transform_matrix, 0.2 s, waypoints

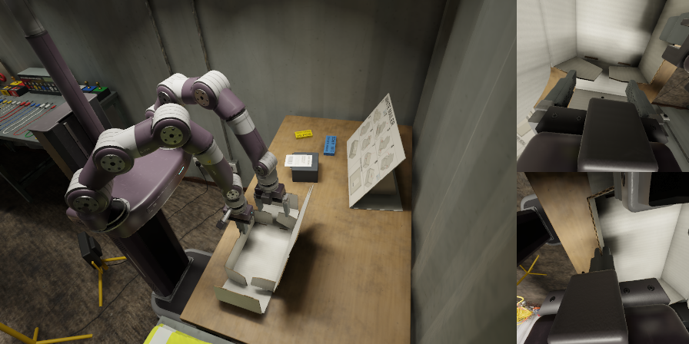R 385 5 67, 0 0 -100, 100 -3 0, 3. L 473 98 93, 4 0 -100, -100 4 -4, 93. Base. Camera 754 -542 928, -33 66 -67, 93 33 -13
right matrix: 0.028 1.000 0.003 0.385 1.000 -0.028 0.004 0.005 0.005 0.003 -1.000 0.067; gripper: 0.003
left matrix: -0.037 -0.999 0.038 0.473 -0.999 0.037 -0.003 0.098 0.002 -0.038 -0.999 0.093; gripper: 0.093
base: 0.000 0.000 0.000

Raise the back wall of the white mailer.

right matrix: 0.032 0.999 -0.001 0.388 0.999 -0.032 0.002 0.005 0.002 -0.001 -1.000 0.066; gripper: 0.000
left matrix: -0.036 -0.999 -0.007 0.469 -0.999 0.036 0.001 0.098 -0.001 0.007 -1.000 0.082; gripper: 0.082
base: 0.001 0.000 0.000
